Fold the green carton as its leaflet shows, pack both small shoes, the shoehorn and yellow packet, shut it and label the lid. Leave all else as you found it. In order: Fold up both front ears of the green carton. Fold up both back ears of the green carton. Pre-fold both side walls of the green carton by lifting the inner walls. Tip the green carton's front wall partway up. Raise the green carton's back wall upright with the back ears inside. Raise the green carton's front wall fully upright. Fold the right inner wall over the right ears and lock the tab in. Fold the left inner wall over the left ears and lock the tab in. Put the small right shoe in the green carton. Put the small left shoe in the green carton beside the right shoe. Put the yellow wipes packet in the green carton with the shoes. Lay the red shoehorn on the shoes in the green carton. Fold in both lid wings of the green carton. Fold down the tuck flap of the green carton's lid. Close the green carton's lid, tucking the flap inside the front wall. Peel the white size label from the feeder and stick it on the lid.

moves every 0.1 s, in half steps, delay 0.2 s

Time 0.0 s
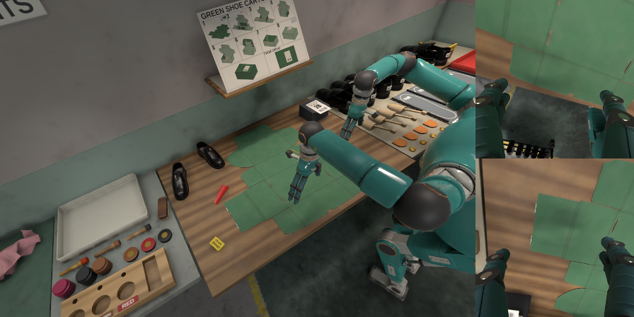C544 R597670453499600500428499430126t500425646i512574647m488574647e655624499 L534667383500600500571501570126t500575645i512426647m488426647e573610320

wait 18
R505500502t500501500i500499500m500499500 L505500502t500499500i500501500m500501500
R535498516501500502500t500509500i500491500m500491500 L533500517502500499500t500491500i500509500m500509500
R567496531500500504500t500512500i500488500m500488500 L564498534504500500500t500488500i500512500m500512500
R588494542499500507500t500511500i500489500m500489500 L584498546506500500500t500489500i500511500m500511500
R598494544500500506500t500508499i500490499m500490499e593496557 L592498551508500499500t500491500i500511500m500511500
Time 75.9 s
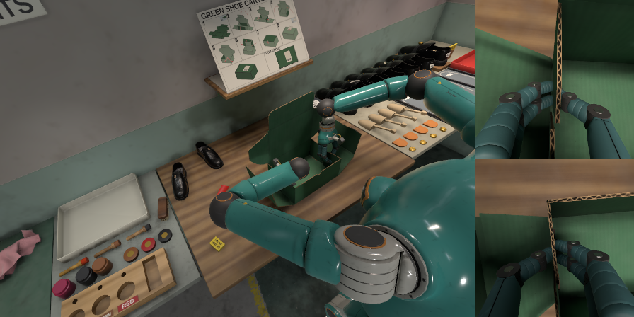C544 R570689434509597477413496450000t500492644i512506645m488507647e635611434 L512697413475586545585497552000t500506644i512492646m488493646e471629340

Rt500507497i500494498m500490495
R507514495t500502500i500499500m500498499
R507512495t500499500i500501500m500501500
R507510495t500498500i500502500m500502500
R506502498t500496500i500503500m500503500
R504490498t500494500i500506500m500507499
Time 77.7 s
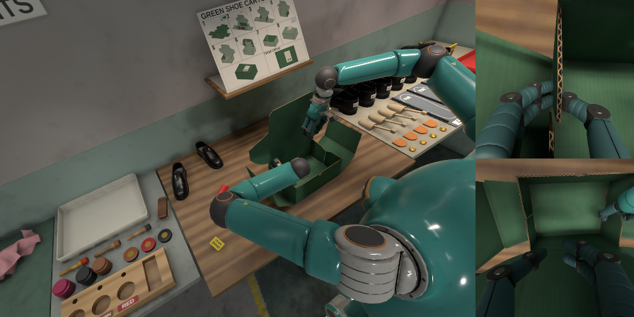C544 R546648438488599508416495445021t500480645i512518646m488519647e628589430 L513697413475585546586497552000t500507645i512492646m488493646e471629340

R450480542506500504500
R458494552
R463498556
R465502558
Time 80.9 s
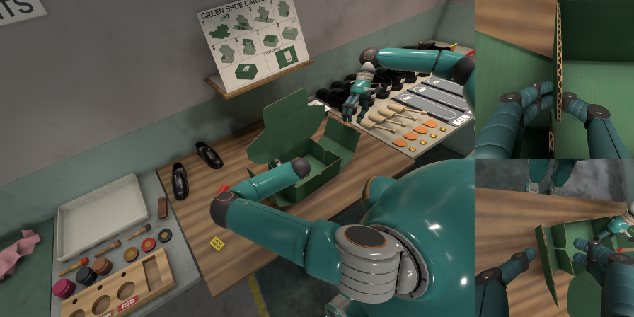C544 R597652452469580448421448467053t500464645i512535646m488535647e667603429 L513697413475586545585497552000t500506645i512492646m488493646e471629340

R529514518494502507500e509512496
R509504507
R498504501
hold
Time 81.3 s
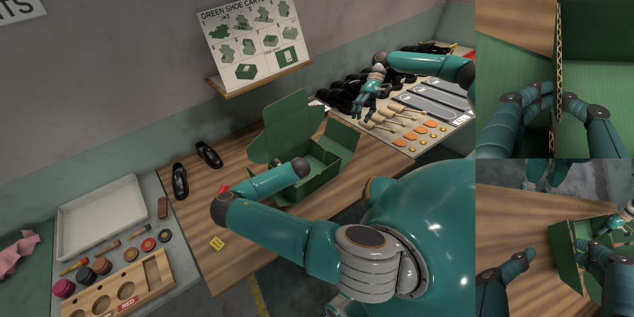C544 R605655457463575445424442471053t500464645i512535646m488535647e670606428 L513697413475586545585497552000t500506645i512492646m488493646e471629340

hold
hold
R495536498497502503500
R491574493496504506500
R489594489495506509500 Li500519490
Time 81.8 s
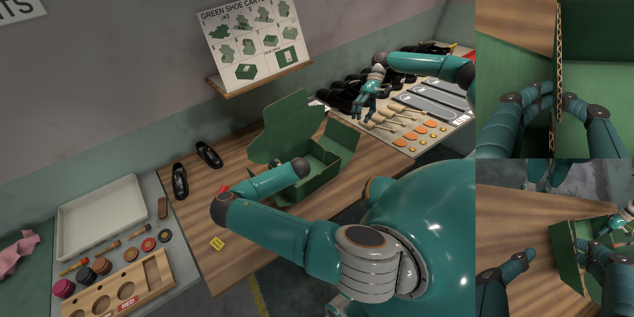C544 R604655457463575445424442471053t500464645i512535646m488535647e670607428 L513697413475586545585497552000t500507645i512492646m488493646e471629340

R487592488494506511500e502544499
R481584484494506511500
R473570481493504509500
R462538475496504506500
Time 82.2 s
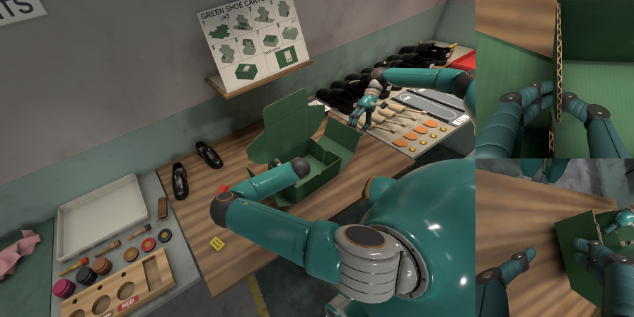C544 R601675454456570443427435477053t500464645i512535646m488535647e670617428 L513697413475586545585497552000t500506645i512492646m488493646e471629340

R448508467497502503500
R441484462
R438476460
R438478460e487484505
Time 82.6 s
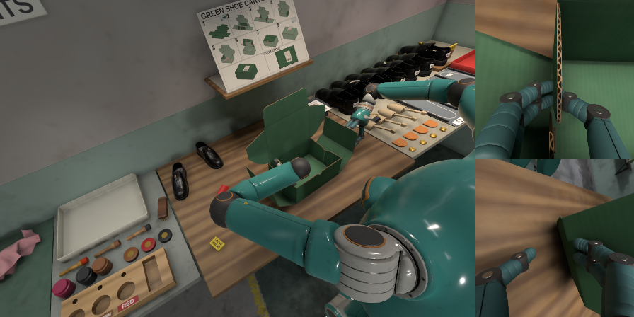C544 R592681448452566442430432481053t500464645i512535646m488535647e669621429 L513697413475586545585497552000t500507645i512492646m488493646e471629340

R437484461502500499500
R436488459503498497500
R436492459505496491500m500503501
R443502467512492482500m500506501 Li500520489m500519491
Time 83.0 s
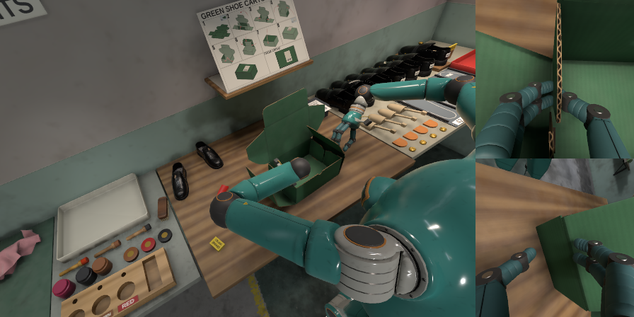C544 R579676439452567443429432480051t500464645i512535646m488530645e665618430 L513697413475586545585497552000t500506645i512492646m488493646e471629340

R455510475517490473500m500507502
R471512486518490471500m500504501e441470514
R482516494520488470500
R488520498520488470500
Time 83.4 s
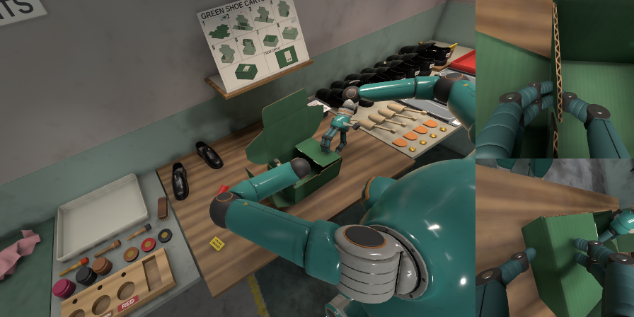C544 R569676433466578447422445470054t500464645i512535646m488537647e654614433 L513697413475585546585497552000t500507645i512492646m488493646e471629340

R488524498519488468500m500498500
R490528497519488466500m500497500
R494532496517488467500m500496500
R500532494512488465500m500496500
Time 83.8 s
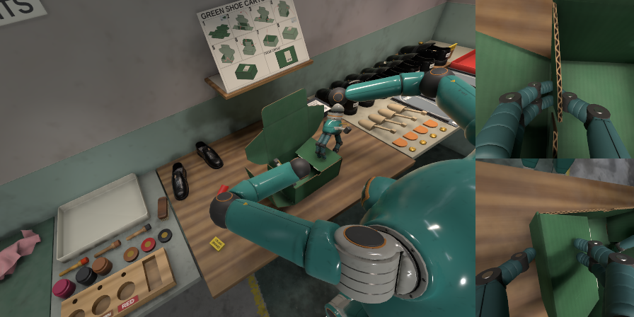C544 R567680432488590457416468457055t500464645i512535646m488539647e641610434 L513697413475585546585497552000t500506645i512492646m488493646e471629340

R506534489505488465500
R511538485497490471500e445514492
R512542482490496480500m500498500e462522492
R510528487491498489500m500498501
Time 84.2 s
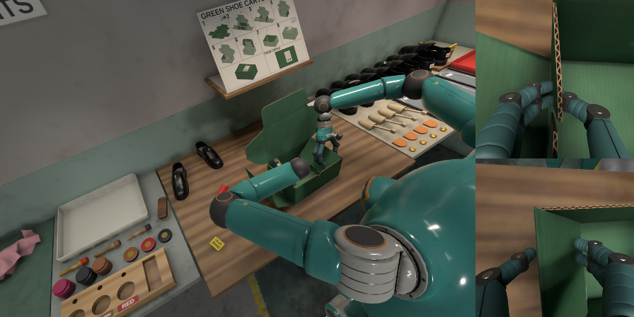C544 R567687430514592464415492448054t500464645i512535646m488536646e627612433 L513697413475585546585497552000t500506645i512492646m488493646e471629340

Rm500498501 Lm500518492
Rm500498501
hold
Rt500504500i500496500m500498500
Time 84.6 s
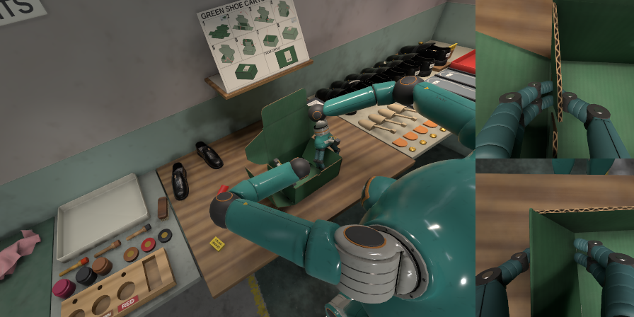C544 R569692428521589460415496447053t500464645i512535646m488535647e625614432 L513697413475585546585497552000t500506645i512492646m488493646e471629340

R501504502t500505500i500495500m500499499
R503504503
R503504503501500497500t500505500i500495500 Li500521488
R503504503t500505500i500495500
R503504503i500501500m500500501
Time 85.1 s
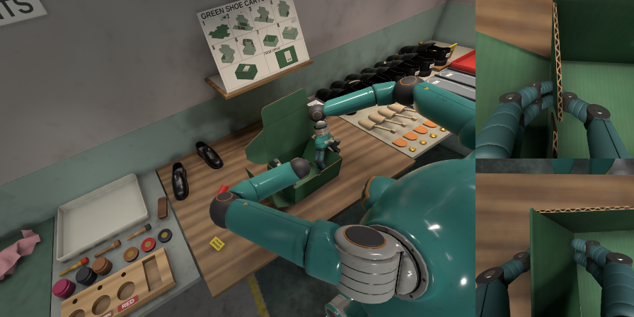C544 R570692428521589460415496447047t500469645i512531646m488535646e625614432 L513697413475585546585497552000t500506645i512492646m488493646e471629340

R506504504501498497500t500505500i500501500m500500501
R506504504t500504500
R505504502t500504500m500499500
R505504502501500497500t500504500i500499500m500499500
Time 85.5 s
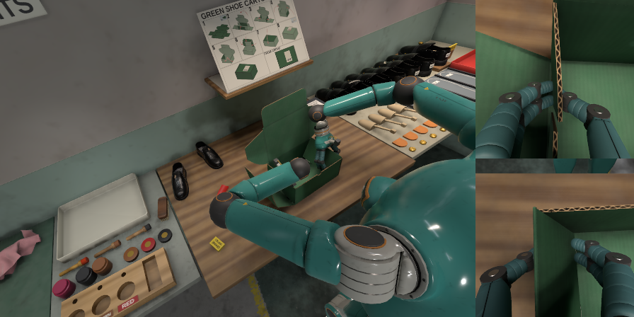C544 R570692429522589461416497446043t500474645i512532647m488536647e625614432 L513697413475585546585497552000t500507645i512492646m488493646e471629340

R505504502t500504501i500499500
R505504502t500504500i500499500m500499500
R508506503501498497500t500505500i500499500m500499500
Rt500506500i500499500m500499500
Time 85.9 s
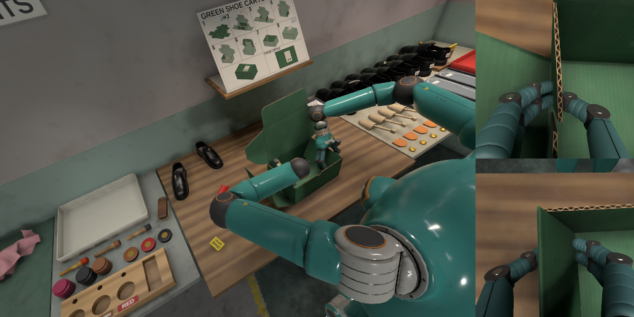C544 R571692429523589461416498446039t500479646i512533647m488537647e625614432 L513697413475585546585497552000t500507645i512492646m488493646e471629340

R505506502i500499500m500499500
R505506502t500505500i500499500m500499500
R507506501t500504498i500496499m500496499 Lt500478488m500517493
R507506501500502500500t500512494i500487497m500488498
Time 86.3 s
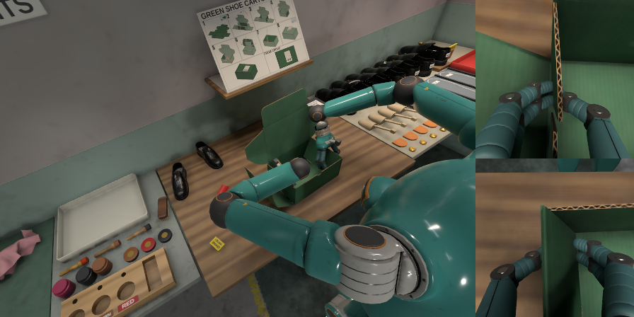C544 R572693430524589462416499446035t500484646i512534647m488538647e625614432 L513697413475585546585497552000t500507645i512492646m488493646e471629340

Rt500520489i500479495m500479496
R505504502t500521489i500477495m500478496
Rm500480496
Rt500519491i500480495m500481496
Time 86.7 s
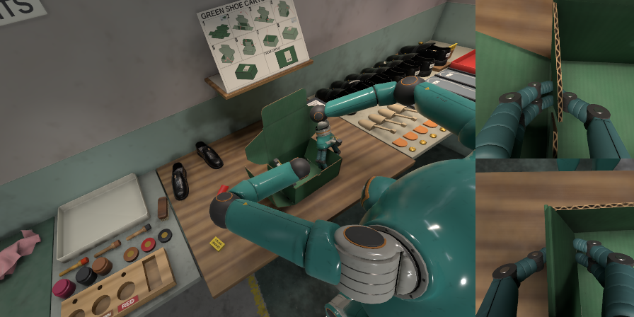C544 R572694430523589461415499447025t500490643i512531646m488534646e626615433 L513697413475585546585497552000t500507645i512492646m488493646e471629340

Ri500480495
hold
hold
hold
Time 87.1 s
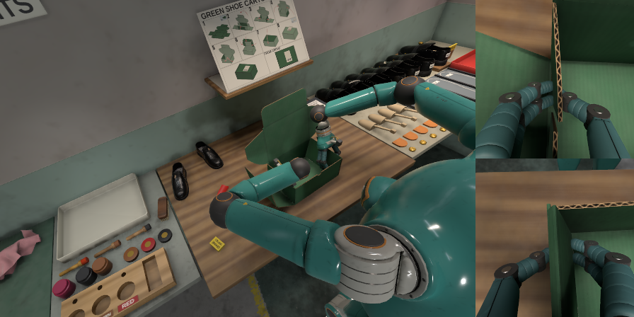C544 R573694430523589462415499447022t500492643i512529646m488532646e626615433 L513697413475585546585497552000t500507645i512492646m488493646e471629340

hold
Li500522488
hold
Rt500514493i500484495m500485496
Rt500506498i500494499m500494499
Rt500499500i500501500m500501500
Rt500498500i500502500m500502500
Rt500498500i500502500m500502500
R500500500498500501500
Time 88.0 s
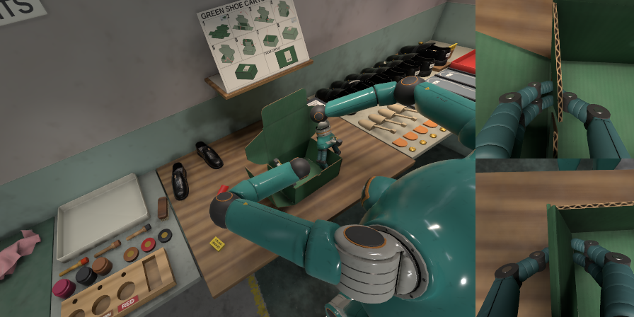C544 R573693430523589462415499447026t500490644i512531647m488534647e626615432 L513697413475585546585497552000t500507645i512492646m488493646e471629340

hold
R501502502t500500499
hold
R500502500
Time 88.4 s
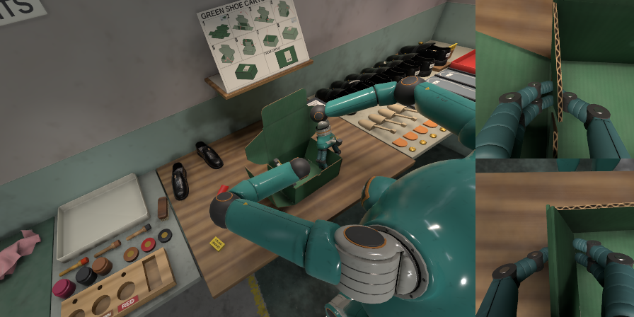C544 R573693430523589461415498447030t500488644i512533647m488537647e626615432 L513697413475585546585497552000t500507645i512492646m488493646e471629340

R497504499m500498500
R497508499i500498499m500498499
R497510499m500497499
R498512501t500501500 Li500522487m500516493
R500516500i500499500
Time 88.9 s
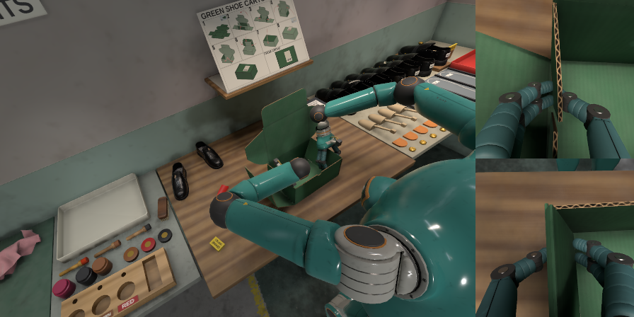C544 R572694430523589461415498447030t500487643i512532646m488536646e626615432 L513697413475585546585497552000t500507645i512492646m488493646e471629340

hold
R500514500t500502500
Rm500499501
hold
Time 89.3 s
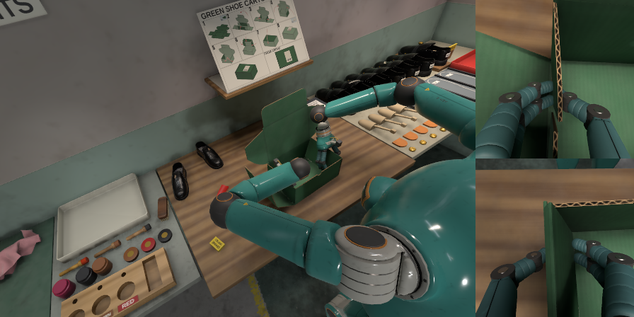C544 R572694430522590462415498447029t500487644i512532646m488535646e626615432 L513697413475585546585497552000t500507645i512492646m488493646e471629340

Rt500499501i500498501m500498501
R502516499t500508497i500491499m500490499
R502520499t500517492i500484497m500483497
R502522499t500521489i500481495m500481495
R501524497t500522489i500482495m500482495
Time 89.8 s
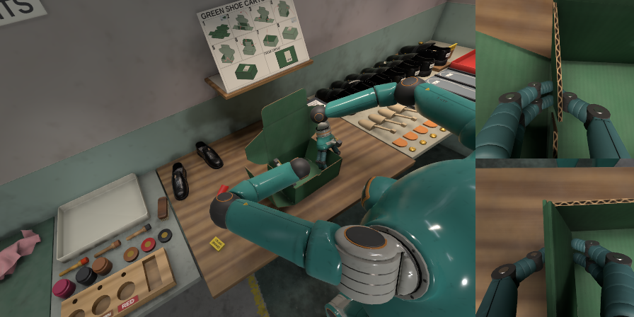C544 R572695430521590462415498447024t500488644i512528646m488530646e626615432 L513697413475585546585497552000t500507645i512492646m488493646e471629340

R499528498i500483495m500484495
R499530498t500521490
hold
Rm500487496
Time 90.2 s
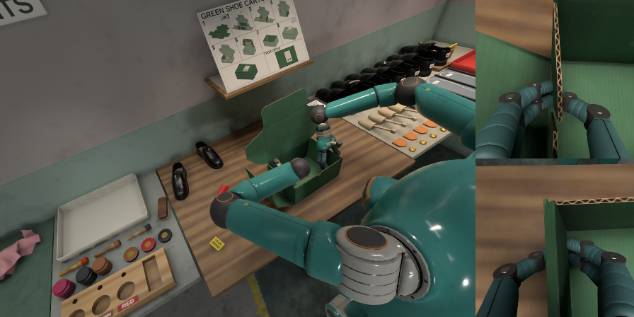C544 R572695430522591464416499446016t500490643i512522645m488524645e626615432 L513697413475585546585497552000t500507645i512492646m488493646e471629340

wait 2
R498530496t500519491i500488496m500489497
Rt500515493i500491497m500492497
Rt500513495i500493498m500494498
Rt500511496i500495499m500496499
Rt500510497i500496499m500497499
Rt500509497m500497499
Ri500497499m500498499
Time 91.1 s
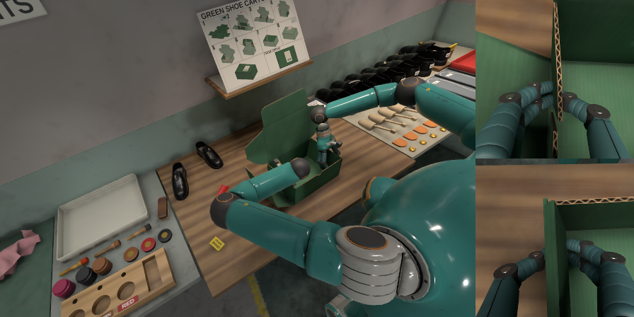C544 R572695430522591464416499446018t500489644i512523646m488525646e626615432 L513697413475585546585497552000t500507645i512492646m488493646e471629340

Rt500508497 Li500523486
hold
Ri500497499m500498499
Rt500510496i500495498m500496499
Rt500518491i500489496m500489497
Rt500522489i500485495m500486496
Rt500523488i500484495m500485495
hold
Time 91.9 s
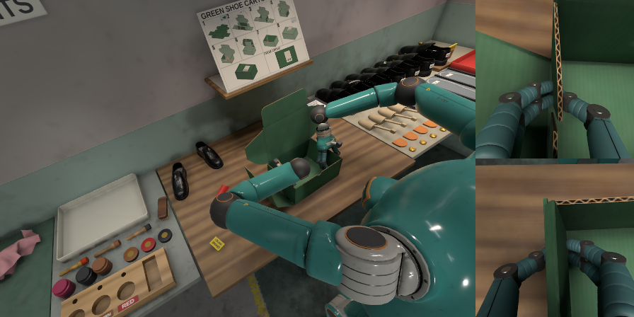C544 R572695430522591464416499446015t500490643i512522645m488523645e626615432 L513697413475585546585497552000t500507645i512492646m488493646e471629340

Rm500488496
hold
hold
Rt500518492i500491497m500493498
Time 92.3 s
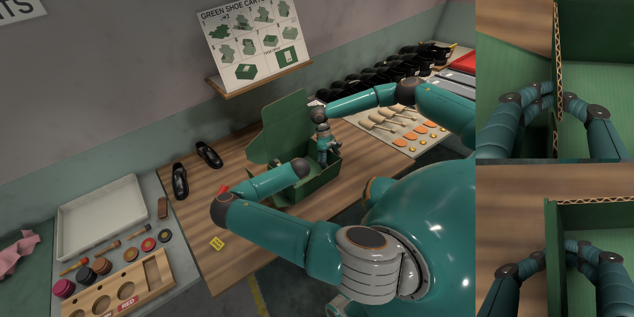C544 R572695430523591465416500446012t500491643i512519645m488521645e626615432 L513697413475585546585497552000t500507645i512492646m488493646e471629340

Rt500515494i500494498m500495499
Rt500513495i500495498m500497499
Rt500511496i500496499m500498499
Rt500511496i500497499m500499499
Rt500510496i500498499
Rt500509496m500499499
Rt500509497
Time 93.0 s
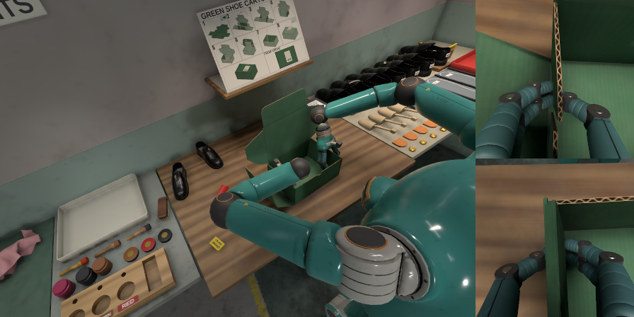C544 R572695430522591465416500446014t500490644i512521646m488522645e626615432 L513697413475585546585497552000t500507645i512492646m488493646e471629340

Ri500498499 Lm500515494
Rt500509497m500499500
Rt500511495i500496498m500497499
Rt500519491i500489496m500491497
Rt500523488i500486495m500487496
hold
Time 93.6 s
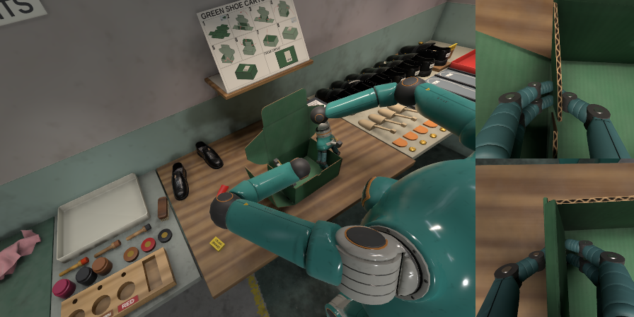C544 R572695430522591465416499446014t500490644i512521645m488522645e626615432 L513697413475585546585497552000t500507645i512492646m488493646e471629340

hold
hold
hold
hold
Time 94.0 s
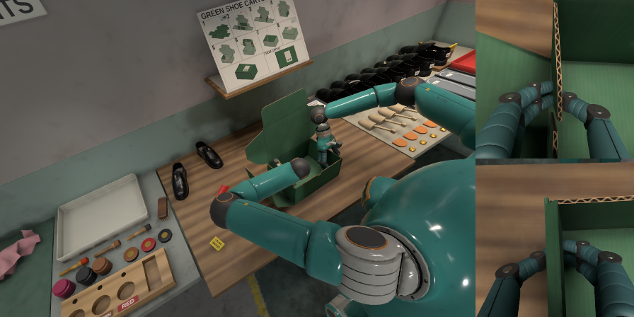C544 R572695430523591465416500446009t500491644i512517645m488518644e626615432 L513697413475585546585497552000t500507645i512492646m488493646e471629340

Rt500517491i500493497m500495498
Rt500514493i500496498m500498499
R498530494t500512495i500498499m500500499
Rt500511496i500499500m500501500
Rt500510496i500499500m500501500
Rt500509496m500501500
Ri500499499
Rm500501500
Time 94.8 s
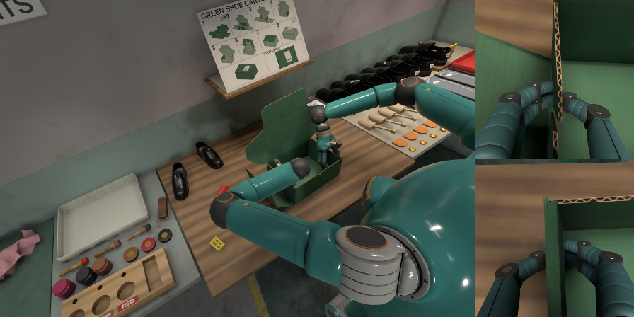C544 R572695430523591465416500446012t500490644i512519645m488521645e626615432 L513697413475585546585497552000t500507645i512492646m488493646e471629340

Rt500509497i500500499
hold
Rt500511496i500497499m500498500
Rt500518491i500491497m500492498
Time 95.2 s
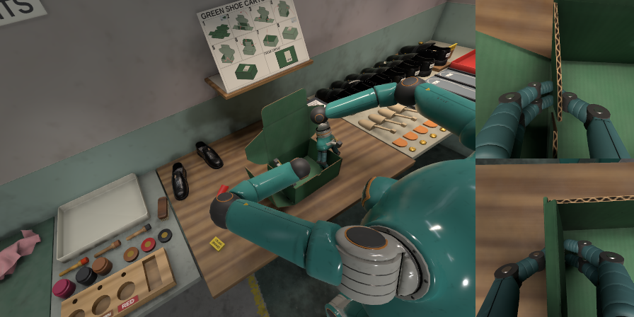C544 R572695430522591465416500446014t500490644i512520645m488522645e626615432 L513697413475585546585497552000t500507645i512492646m488493646e471629340

Rt500522488i500487496m500489497
Rt500524488i500487496m500488496
hold
hold
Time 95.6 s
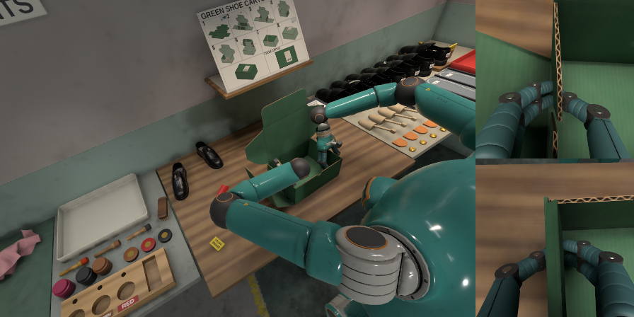C544 R572695430522591465416500446008t500491643i512516644m488517644e626615432 L513697413475585546585497552000t500507645i512492646m488493646e471629340

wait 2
Rt500518491i500495498m500497499
Rt500515493i500497499m500499500
Rt500513494i500499499m500501500
Rt500512495m500502500
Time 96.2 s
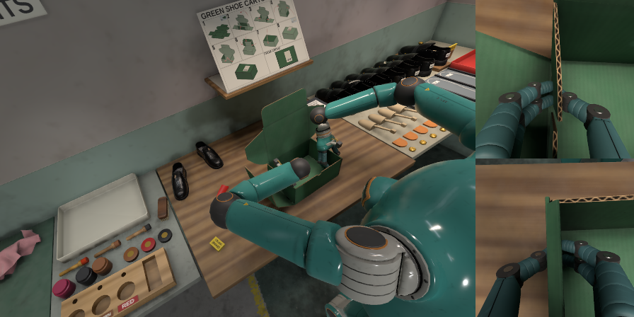C544 R572695430523591466416501445006t500492644i512515644m488515644e626615432 L513697413475585546585497552000t500507645i512492646m488493646e471629340

Rt500511496i500500499m500502500
Rt500510496i500499500m500502500
Rt500510496i500500501
Rm500501500
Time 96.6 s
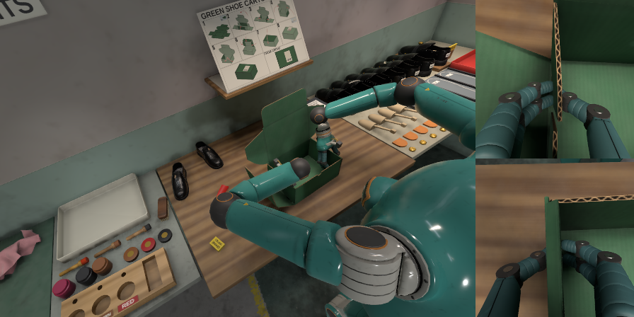C544 R572695430523591465416500446009t500491644i512517644m488518644e626615432 L513697413475585546585497552000t500507645i512492646m488493646e471629340

Rm500501501
Rt500510497 Li500524485
Rt500512495i500498499m500499500
Rt500519490i500491496m500492497
Rt500523487i500488495m500489496
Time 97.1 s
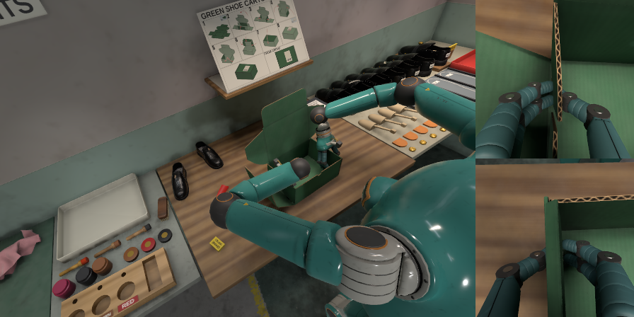C544 R572695430523591465416500446011t500491645i512518645m488520645e626615432 L513697413475585546585497552000t500507645i512492646m488493646e471629340

Rt500523487
hold
Rt500522488
hold
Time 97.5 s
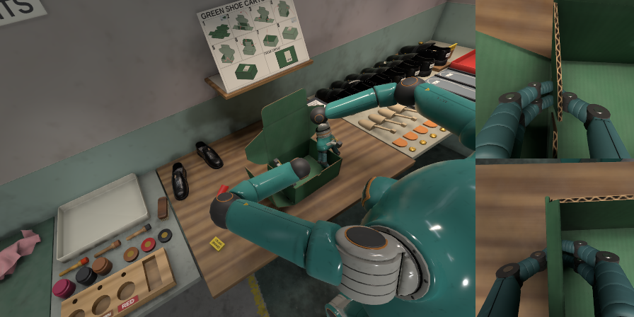C544 R572695430523591465416501446004t500492643i512513644m488514643e626615432 L513697413475585546585497552000t500507645i512492646m488493646e471629340

hold
Rt500518491i500496498m500499499
Rt500515493i500498499m500501500
Rt500513495i500500499m500503501
Rt500512495i500501500m500503501
R498530494t500511496i500501500m500503501
Rt500511496m500503501
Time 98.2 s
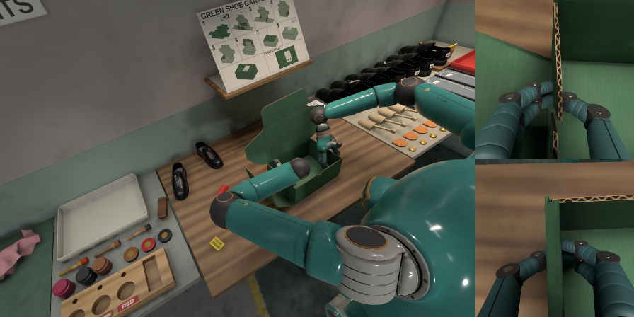C544 R572695430523591465416500446007t500491644i512516644m488516644e626615432 L513697413475585546585497552000t500507645i512492646m488493646e471629340

Rt500510496i500501500
hold
Rt500510496m500502500
hold
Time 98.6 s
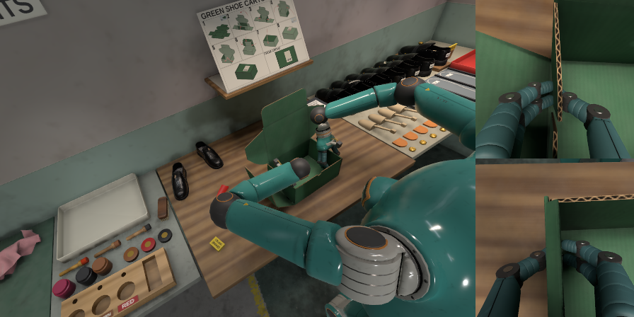C544 R572695430523591465416500446010t500491644i512518644m488519645e626615432 L513697413475585546585497552000t500507645i512492646m488493646e471629340

Rt500512496i500498500m500499500
Rt500519491i500492498m500492498
Rt500523487i500488496m500489496
hold
hold
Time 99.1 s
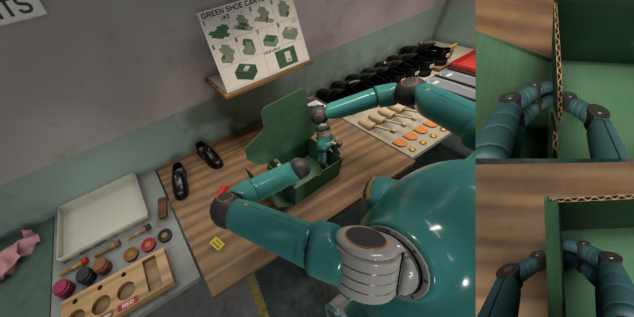C544 R572695431523591465416500446008t500492644i512516644m488517644e626615432 L513697413475585546585497552000t500507645i512492646m488493646e471629340

Rm500495498
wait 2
Rt500518491i500496498m500498499
Rt500515493i500498499m500501500
Rt500513495i500500499m500503501
Rt500511495i500501500m500503501
Rt500511495i500501500m500503501
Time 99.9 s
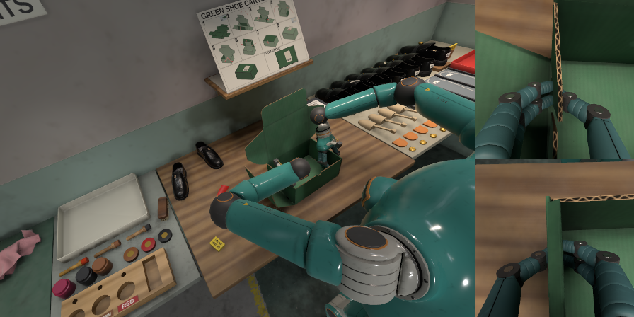C544 R572695431523591465416501445006t500492644i512514644m488515643e626615432 L513697413475585546585497552000t500507645i512492646m488493646e471629340

Rt500510496i500501501m500503501
Rt500510496i500501501m500503501
hold
Rt500509496
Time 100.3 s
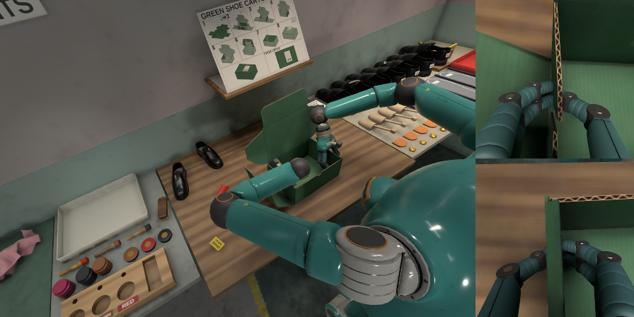C544 R572695431523591465416500446009t500491644i512517645m488518644e626615432 L513697413475585546585497552000t500507645i512492646m488493646e471629340

Rm500501500
Rt500512495i500498499m500499499
Rt500519491i500492497m500493498
Rt500523488i500489496m500489497
Rt500523487
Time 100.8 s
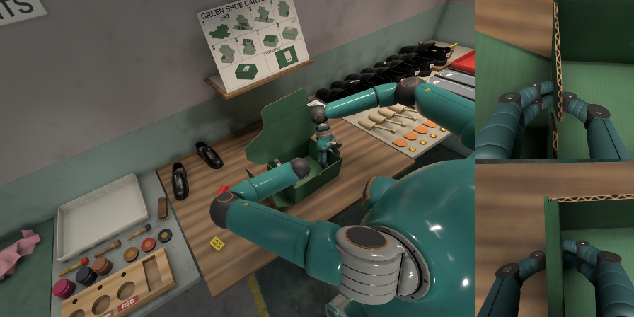C544 R572695430522591465416500446009t500491644i512516644m488518644e626615432 L513697413475585546585497552000t500507645i512492646m488493646e471629340

Rm500494498 Lm500514495
Rt500522488
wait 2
Rt500518491i500496498m500499499
Rt500515493i500498499m500501500
Rt500513494i500501500m500503501
R497530493t500512495m500503501
Rt500511495i500502500m500504501
